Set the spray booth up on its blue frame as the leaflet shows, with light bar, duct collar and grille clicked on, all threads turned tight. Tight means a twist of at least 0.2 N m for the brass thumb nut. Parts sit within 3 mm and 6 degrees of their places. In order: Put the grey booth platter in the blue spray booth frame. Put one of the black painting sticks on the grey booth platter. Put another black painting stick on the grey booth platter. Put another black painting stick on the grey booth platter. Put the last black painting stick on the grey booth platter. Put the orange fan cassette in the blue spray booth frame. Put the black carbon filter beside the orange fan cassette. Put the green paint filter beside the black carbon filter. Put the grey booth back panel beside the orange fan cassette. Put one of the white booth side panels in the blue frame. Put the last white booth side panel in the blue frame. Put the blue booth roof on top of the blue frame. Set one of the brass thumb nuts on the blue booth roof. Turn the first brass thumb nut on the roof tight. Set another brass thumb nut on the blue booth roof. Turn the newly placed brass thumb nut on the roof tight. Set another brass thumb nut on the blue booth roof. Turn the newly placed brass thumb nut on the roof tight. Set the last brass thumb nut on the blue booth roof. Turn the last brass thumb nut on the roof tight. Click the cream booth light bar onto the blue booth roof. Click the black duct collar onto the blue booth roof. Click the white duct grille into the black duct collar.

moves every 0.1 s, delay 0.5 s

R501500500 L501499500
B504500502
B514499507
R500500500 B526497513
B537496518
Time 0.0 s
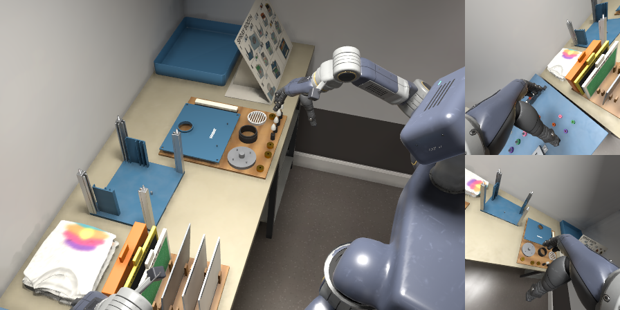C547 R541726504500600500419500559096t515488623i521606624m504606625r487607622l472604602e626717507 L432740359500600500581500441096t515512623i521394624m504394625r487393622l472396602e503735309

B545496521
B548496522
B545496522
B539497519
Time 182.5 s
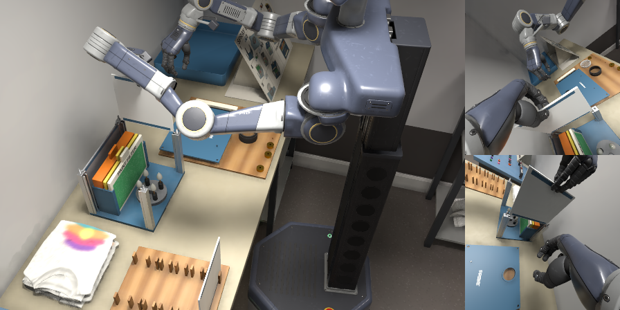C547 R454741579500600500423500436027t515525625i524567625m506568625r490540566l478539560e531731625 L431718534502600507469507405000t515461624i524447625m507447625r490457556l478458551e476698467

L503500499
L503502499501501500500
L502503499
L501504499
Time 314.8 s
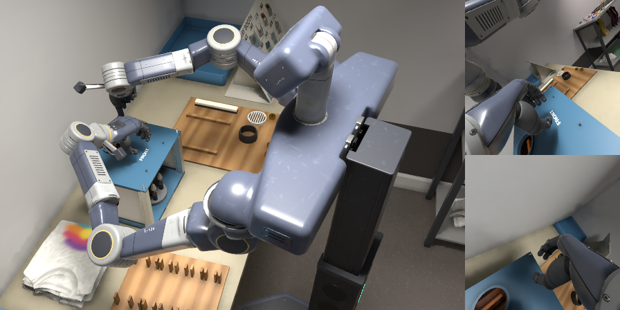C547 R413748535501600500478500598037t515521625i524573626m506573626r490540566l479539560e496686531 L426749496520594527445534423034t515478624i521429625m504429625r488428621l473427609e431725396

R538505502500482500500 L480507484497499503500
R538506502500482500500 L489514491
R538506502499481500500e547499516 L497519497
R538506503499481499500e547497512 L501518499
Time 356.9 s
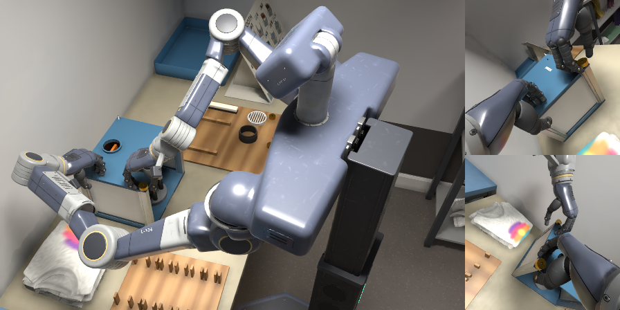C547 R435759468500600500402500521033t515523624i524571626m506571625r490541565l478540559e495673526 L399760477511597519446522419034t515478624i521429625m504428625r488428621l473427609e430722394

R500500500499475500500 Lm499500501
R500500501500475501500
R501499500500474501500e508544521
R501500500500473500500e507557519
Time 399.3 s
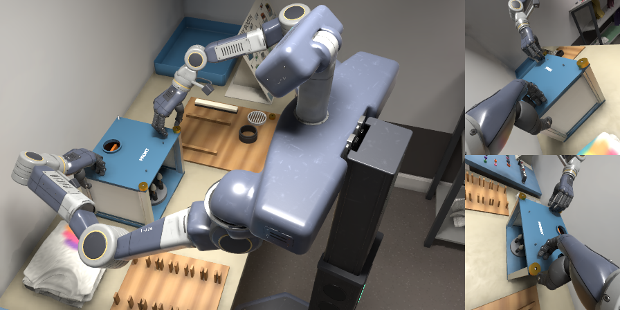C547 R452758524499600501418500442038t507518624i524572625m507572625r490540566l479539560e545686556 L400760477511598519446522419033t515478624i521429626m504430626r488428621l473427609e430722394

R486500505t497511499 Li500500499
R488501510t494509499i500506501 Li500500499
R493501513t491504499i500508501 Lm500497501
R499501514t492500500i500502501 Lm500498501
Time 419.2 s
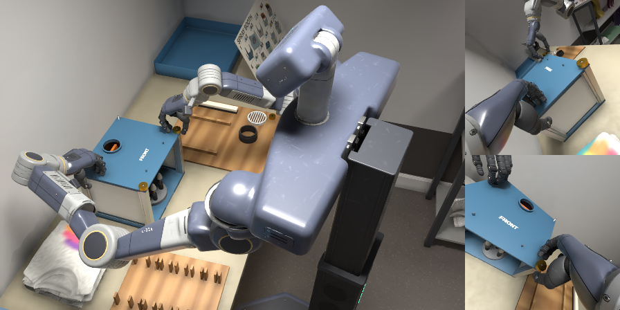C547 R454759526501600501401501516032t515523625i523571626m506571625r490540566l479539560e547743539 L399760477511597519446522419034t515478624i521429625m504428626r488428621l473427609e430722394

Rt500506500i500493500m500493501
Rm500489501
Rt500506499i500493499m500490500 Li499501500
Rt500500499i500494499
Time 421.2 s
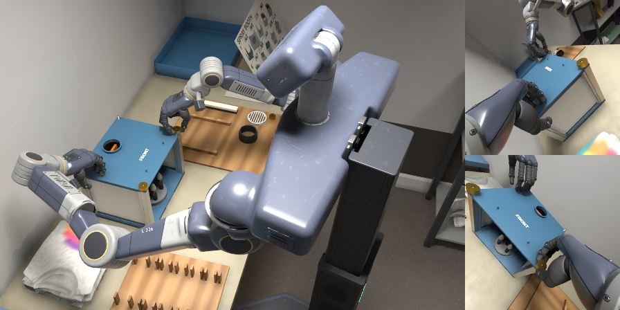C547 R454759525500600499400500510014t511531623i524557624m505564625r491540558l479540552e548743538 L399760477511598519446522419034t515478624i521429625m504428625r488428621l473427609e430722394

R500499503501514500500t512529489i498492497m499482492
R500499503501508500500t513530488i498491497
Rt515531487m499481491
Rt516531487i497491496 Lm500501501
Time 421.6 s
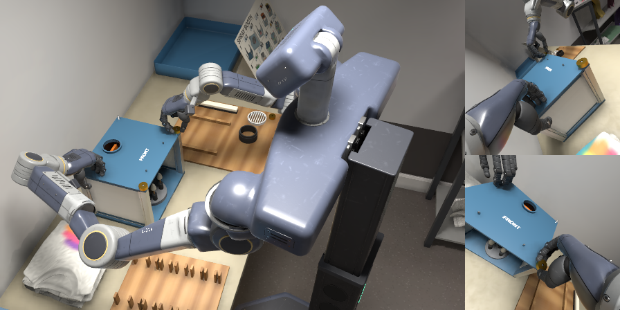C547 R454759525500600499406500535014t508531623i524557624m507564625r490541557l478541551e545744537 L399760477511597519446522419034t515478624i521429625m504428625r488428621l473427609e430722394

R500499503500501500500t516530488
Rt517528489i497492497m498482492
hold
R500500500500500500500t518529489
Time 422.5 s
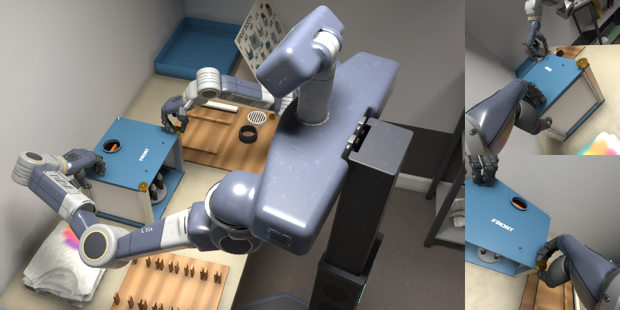C547 R454759525500600500411500545014t508531623i524557624m506564625r490543556l478541551e543745537 L399760477511597519446522419034t515478624i521429625m504428625r488428621l473427609e430722394

hold
Rt494521491i498490496m499483493
Rt491510496
Rm500486494
Ri498488496 Li499500500
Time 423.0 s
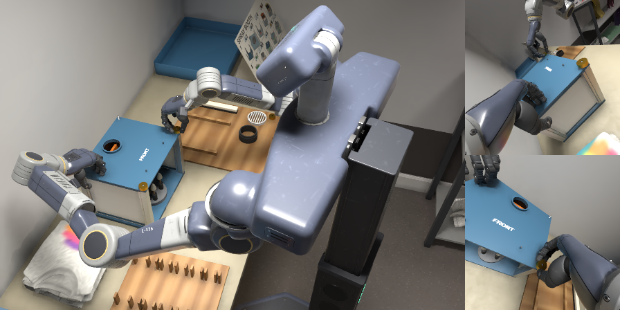C547 R454759525499600499410499543012t518533623i524556624m506564625r490543556l478541551e543745537 L399760477511598519446522419034t515478624i521429625m504429625r488428621l473427609e430722394

Rt493509495m500485493
Rt495505497i498491497m499487494l500500501 Li499500501
Rt492492502i500501500m499496498r500498503l501499503
Rt490476505i501512502m500507500r500498507l501498507 Lm500502501
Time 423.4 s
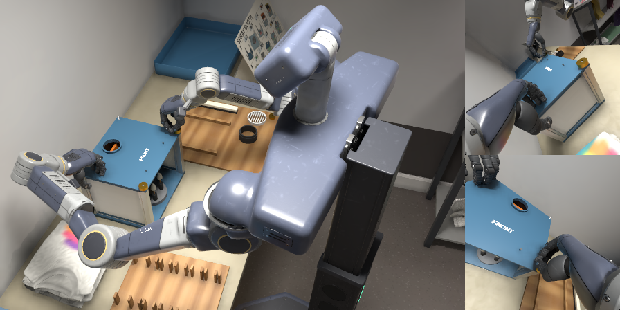C547 R453759525499600500410499544000t527550618i523557624m505560625r490543556l478541551e543745537 L399760477512597519446522419034t515478624i522428625m504428625r488428621l473427609e430722394

Rt489471506i502516502m501511500r500499505l500499504 Lm500502501
Rt487467507m501511500r500500503l500499502 Li500501500
Rt486470505i500505500m500506500r500500502l500500502
Rt494490501m500501500 Li500501499
Rt501502500r500500502
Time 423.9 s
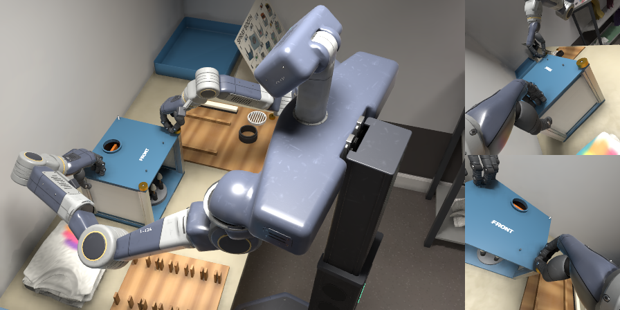C547 R453759525499600500410499544000t526549617i522558625m506561625r490541558l479541553e543745537 L399760477512597519446522419035t515478624i521428626m504428626r488428621l473427609e430722394

Rt503507500i500499499r500500502l500500502 Li501499500
Rt503506500
hold
Rt500502501r500499501 Lm500500501
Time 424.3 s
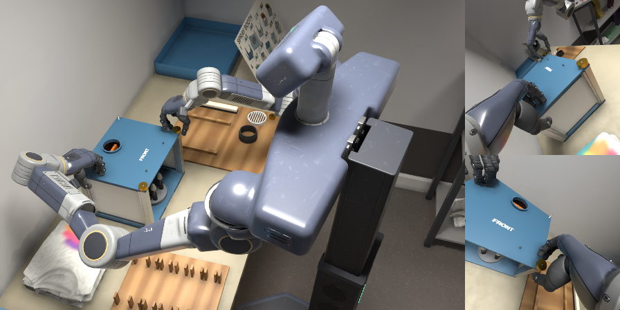C547 R454759525499600500411500545041t512515624i523572626m506572625r490541563l478539557e543745537 L400760477511597519446522419033t515478624i520430626m504429626r488428621l473427609e430722394

hold
R500499500500501500500t500501500
R500499502501502500500
R501499502501495500500 Li499500500
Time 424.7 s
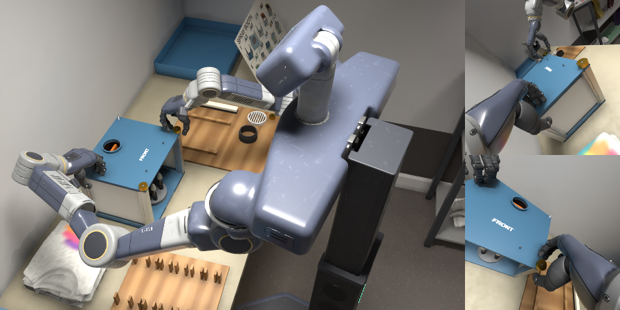C547 R454759525499600500410500544034t515521624i523571625m506571625r490541565l478539560e543745537 L399760477511597519446522419034t515478624i521429625m504429625r488428621l473427609e430722394

R501499501500481500500
R501500501500471500500
R500500500500468500500
R500499499500476500500
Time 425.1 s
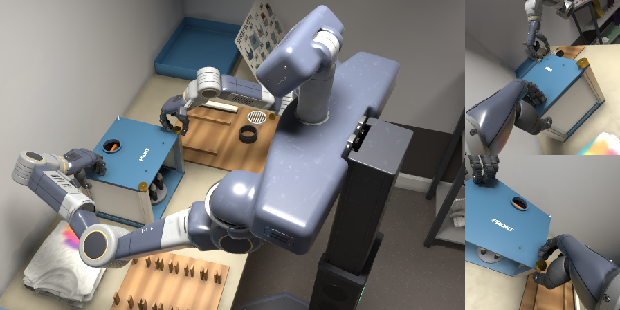C547 R454759526499600500411499546033t515523624i523571625m506571625r490540566l478539560e543745537 L399760477511598519446522419034t515478624i521429626m504429625r488428621l473427609e430722394

R500499500500489500500 Lm500500501
hold
hold
Rt500508500i500492500m500492500 Li501500500
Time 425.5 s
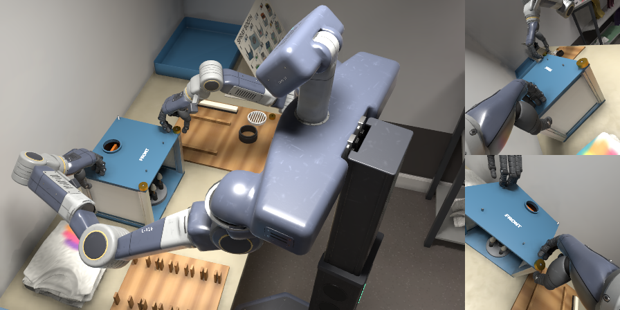C547 R454759526500600500400500510033t515523624i523571625m506571625r490540566l478539560e548743539 L399760477511598519446522419034t515478624i521429625m504429625r488428621l473427609e430722394

Rt500504500i500498500m500498500
Rt502520495i499490498m499491497r500501498l501500498
Rt500499500i500495500m500495500r500501500l501500500
Ri501497500m500497501r500500501
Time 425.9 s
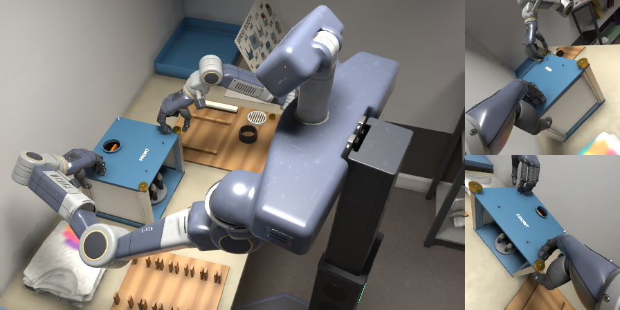C547 R454758526500600500400500500033t515523624i523571625m506571625r490540566l478539560e548742539 L399760477511598519446522419034t515478624i521429625m504429625r488428621l473427609e430722394

Rt501511497i500496499m500498499r500499500
Rt504533487i498488495m499489494r500500497l500500498
Rt505542480i497482492m499483491
R500499499500502501500t505541478i497481491m499482491r500500497l500500497
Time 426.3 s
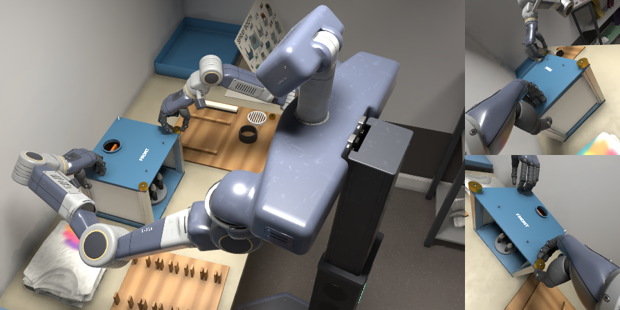C547 R454758526500600500400500500019t515529624i523564625m506564624r490541565l479540559e548743539 L399760477511598519446522419034t515478624i521429625m504429625r488428621l473427609e430722394

R499499499500508501500t506543475i497478490m500481490r500500497l501500498e499499501 Lm500499502
R498499499500512500500l501501498
R498499499500513500500m500481490r500500497l500501498
R498499498500512500500t506541476i492482492l500500498
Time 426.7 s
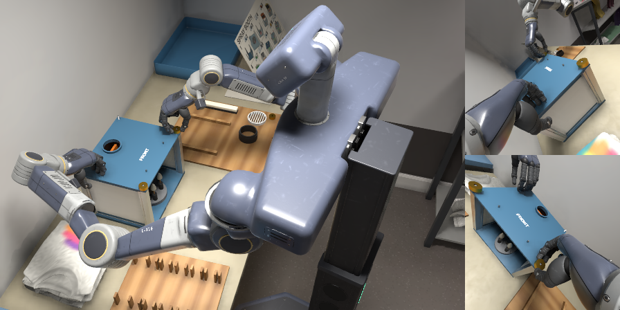C547 R454759526500600500400500500015t515531623i524562624m505562624r490540564l479540558e548743539 L399760477511598519446522419034t515478624i521429625m504429625r488428621l473427609e430722394

R498499498500512500500t507538479i492485493m499483491r500500497l500500498 Li499500500
R497499500500513501500t508535482i494485494m503485493l500500498
R498499502500514501500r500501498l500501498
R498499501501514500500t511535482l500501498
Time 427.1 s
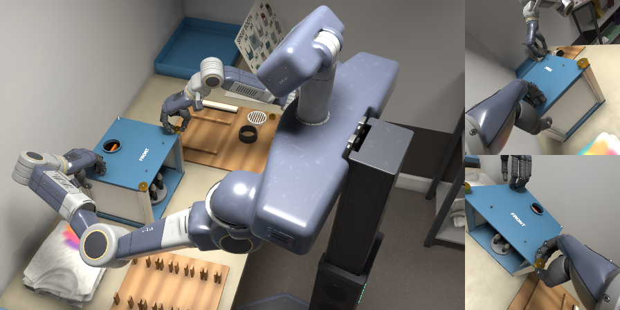C547 R455759526500600500401500515012t514533623i529559623m506562624r490540560l479540555e548743539 L400760477511598519446522419034t515478624i521429625m504429625r488428621l473427609e430722394

R498499500501513500500t512534483m499484492r499501499
R499499501500510500500t513533484i495486494r499501499l500501499
R499499501500506500500t514532485i496488495m499485493r499501499 Li501500500
Rt515531486r500502499
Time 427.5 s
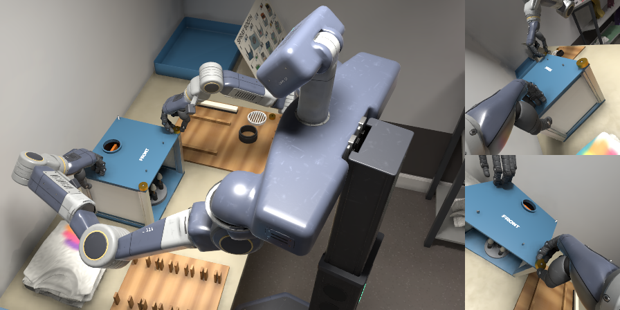C547 R454759526500600500406500533013t510533623i525560624m506563624r491540558l479541552e545744537 L399760477511598519446522419034t515478624i521429625m504429625r488428621l473427609e430722394

Rt517532485
R499499502
hold
Rt518532484i496487494
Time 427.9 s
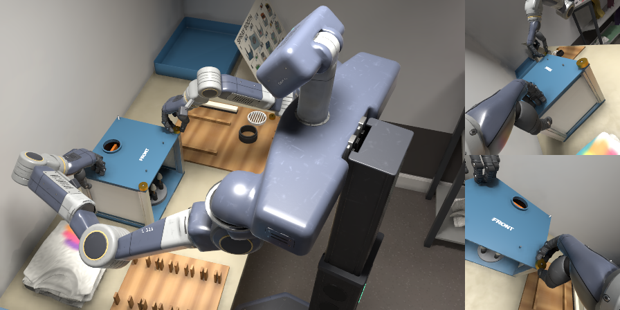C547 R454759525500600500411500545013t508533622i525559624m505563624r490542556l478542551e543745537 L399760477511598519446522419034t515478624i521429625m504428625r488428621l473427609e430722394

hold
hold
R500500500500500500500
Rt519533484m500484492 Li499500500
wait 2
R500500500500500500500t518533484i495485494 Lm500499501
hold
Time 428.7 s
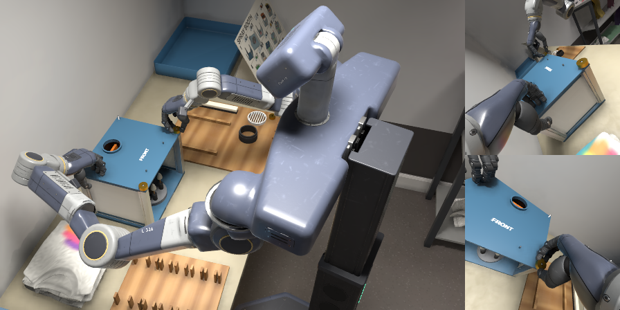C547 R454759525500600500411500545013t509533622i525559624m505564624r490543556l478542551e543745537 L399760477511598519446522419034t515478624i521429625m504428625r488428621l473427609e430722394

R500500500 Li501500500
hold
R500500500500500500500t518533483i497484493
hold
hold
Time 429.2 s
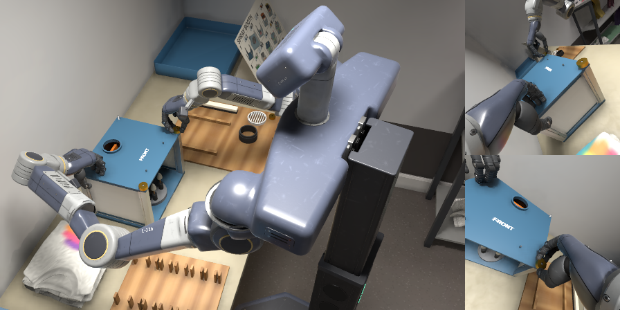C547 R454759525500600500410500543014t511532623i524560624m504564624r490543556l478542551e543745537 L399760477511598519446522419034t515478624i520429625m504428625r488428621l473427609e430722394

Rt493521490i498486495m501483493 Li500501500
Rt490510496 Lm499500502
Rt490510496i498485495
Rt492512495i497483494m500485494 Lm499500502
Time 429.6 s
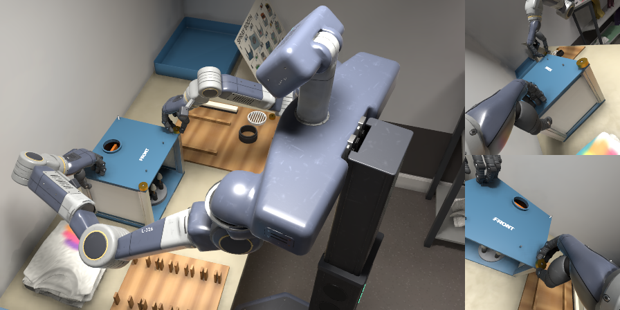C547 R454759525499600500409500542012t520535622i524560624m504564624r490543556l478542551e543745537 L399760477511598519446522419034t515478624i521428625m504428625r488428621l473427609e430722394

Rt492512494i497482493m500484493 Li500501500
Rt493510494i498484494m500485493
Rt493496501i500493498m500494497r500499503l501498502
Rt490477507i501506501m501506500r500499504l501498506
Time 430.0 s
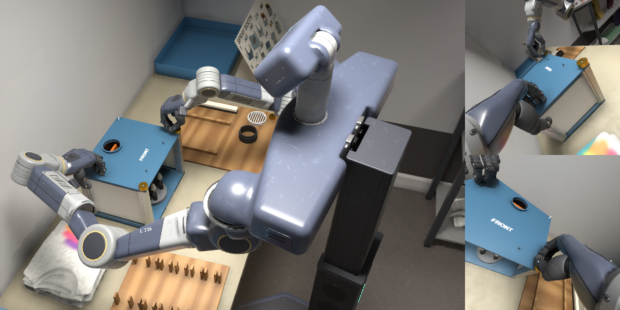C547 R453759526499600500410499543000t529554615i523559624m505559623r490543556l478542551e543745537 L399760477512597519446522419034t515478624i521428625m504428625r488428621l473427609e430722394

Rt489468508i501512501m501512501r500498508
Rt487464508m501512501r500499504l500499503
Rt485461508l500500502
Rt483461506m500502500r500500502l500500502 Lm500501501
Rt494490501m500499500
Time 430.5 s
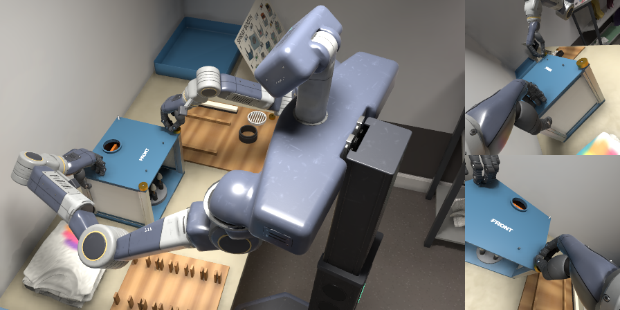C547 R453758526499600500410499543000t528553616i522560625m505561624r490542558l479540553e543745537 L399760477512597519446522419034t515478624i521429625m504429625r488428621l473427609e430722394

Rt502507501r500500502
Rt505512501r500500502l500500501
Ri501499499 Li499499500
Rl500499501
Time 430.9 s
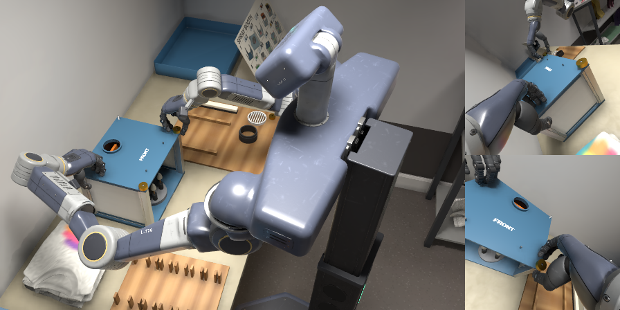C547 R455759525500600500410500543042t512514624i523571626m506572625r490541563l479540558e544745537 L400760477511597519446522419034t515478624i521429625m503429625r488428621l473427609e430722394

hold
R500497500500501500500t500501499
R499489501500504500500 Li500500501m501500502
R499481502t500498500i500503501m500503500
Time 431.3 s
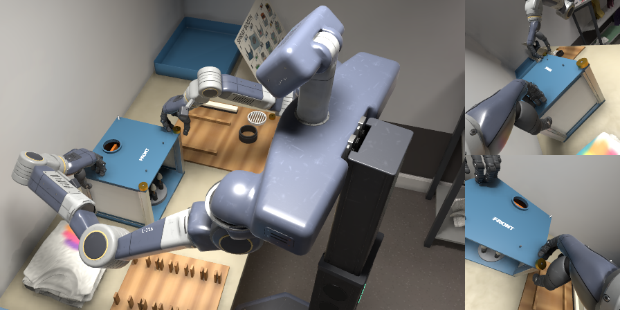C547 R454759525500600500410500543035t515521625i523571626m506571625r490541566l478540559e544745537 L400760477511597519446522419034t515478624i521429625m504429625r488428621l473427609e430722394

R500475501
R503475502500501500500i500502500m500502500 Li501499500
R508485506500503500500t500499500
R515497512500505500500 Lm500500501
R523507519500508500500e524508498
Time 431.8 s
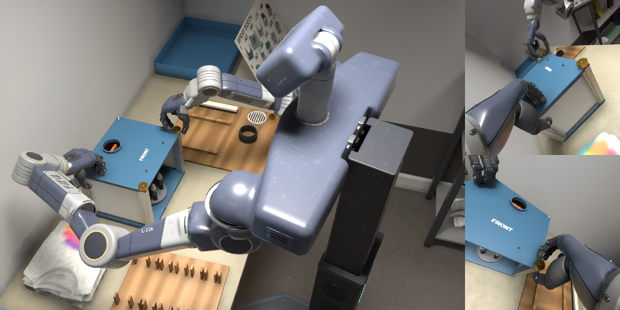C547 R454755526500600500411500546033t515523624i524570625m506571625r490541566l478539560e541743538 L399760477511598519446522419034t515478624i520429626m504429625r488428621l473427609e430722394

R530514525500510500500e533513494
R535518529500511500500e538517487 Li500501499
R537519530500512499500e538518482
R537519531500513499500e535516479 Lm499499501
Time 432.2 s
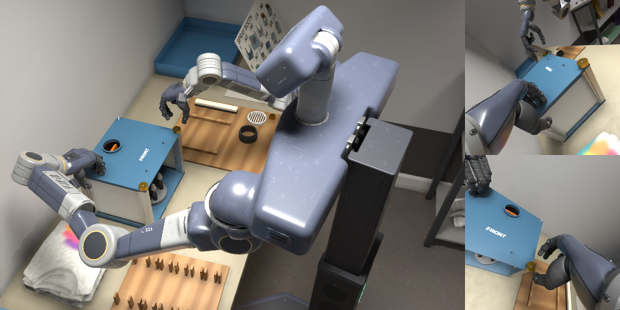C547 R456747528499600500413500549037t515520625i524573625m506573625r490541566l478539560e541741540 L399760477511597519446522419034t515478624i521428626m505429626r488428621l473427609e430722394

R537519531500513500500e533516477
R537519531501512500500e530515475
R537519531501512499500e526513474
R537519531500513499500e521511474 Li500499501
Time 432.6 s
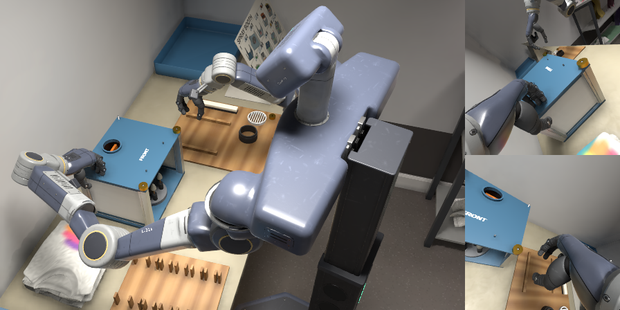C547 R470754540499600500422500562038t515520625i524573625m506573625r490541566l478539560e557748534 L399760477511598519446522419034t515478624i521429625m504429625r488428621l473427609e430722394

R537519531500513500500e518509475
R537519531500513500500 Li499499501
R537518531500513500500
R536518531500512499500 Lm501500501
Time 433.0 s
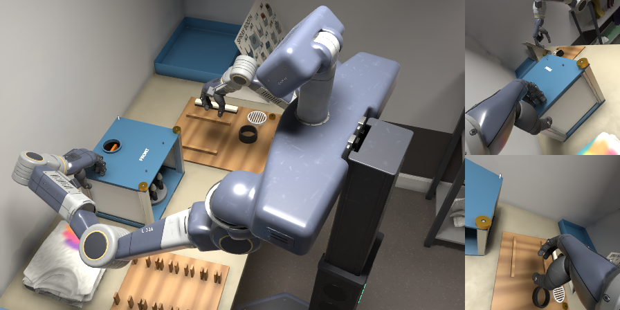C547 R487762554499600500435499576038t515520625i524573625m506573625r490541566l478539560e571754523 L400760477511598519446522419034t515478624i521429625m504429625r488428621l473427609e430722394

R536519531501512499500e494512477 Lm501500501
R537519531501513500500e482516475
R537519530500513500500e479514481
R536518530500512500500e481509489
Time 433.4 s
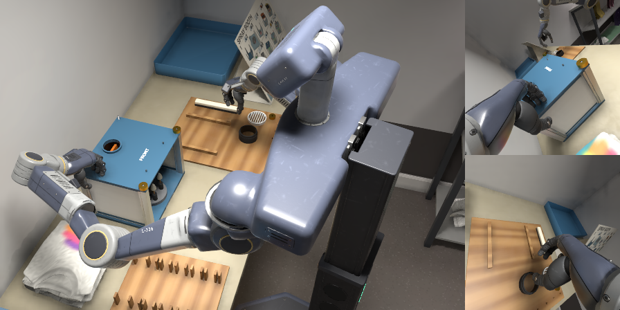C547 R504771568499600500452500588038t515520625i524573625m506573625r490541566l478539560e578759512 L399760477511598519446522419034t515478624i521429626m503428625r488428621l473427609e430722394

R533518528501511500500e483506494
R526518522501509499500e486505496
R517519514501506499500e491503496
R508522507501503500500 Li500500499
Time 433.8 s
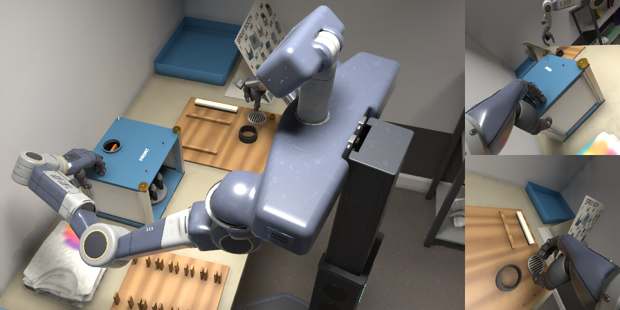C547 R520779582499600500469500595038t515520625i524573625m506573625r490541566l478539560e572764503 L399760477511598519446522419034t515478624i521429626m504428625r488428621l473427609e430722394

R503523502
R500518500
R500511499
R500507499
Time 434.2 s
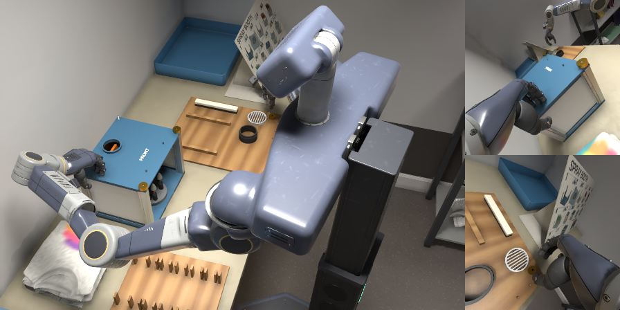C547 R533788593500600500484500599038t515520625i524573625m506573625r490541566l478539560e567766501 L399760477511598519446522419034t515478624i521429626m504428625r488428621l473427609e430722394

R500503499 Li500500501
R500501499
hold
hold
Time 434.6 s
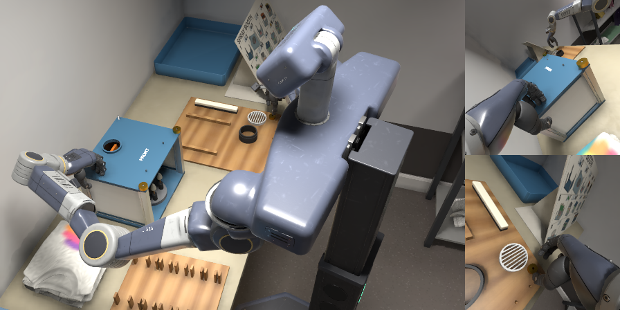C547 R535797594499600500486500599038t515520625i524573625m506573625r490541566l478539560e565767497 L399760477511598519446522419034t515478624i521429625m504429625r488428621l473427609e430722394

hold
hold
R501506499 Li501500500
R502512499500501500500
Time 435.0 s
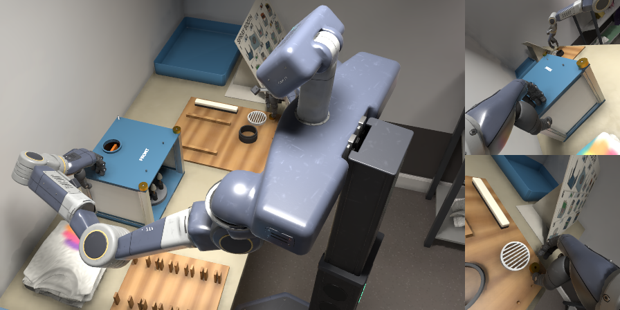C547 R535798594500600500486500599038t515520625i524573625m506573625r490541566l478539560e565767497 L399760477511598519446522419034t515478624i521429626m504428625r488428621l473427609e430722394

R502514499
R500511499
R500508499 Lm499500502
R500504500
R500502499
hold
